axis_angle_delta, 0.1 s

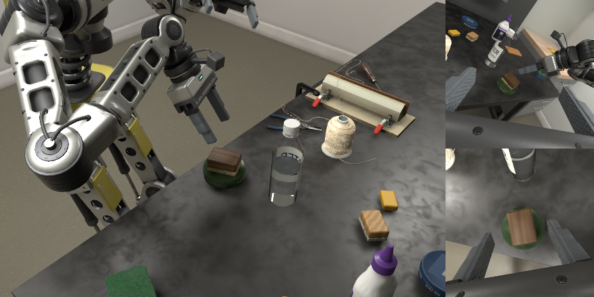R 395 -198 131, 49 -4 -87, -8 -100 0, 71. L 358 95 243, 37 -91 -17, -83 -41 38, 110. Camera 573 -889 649, -18 76 -63, 97 24 1

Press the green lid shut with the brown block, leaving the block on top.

done
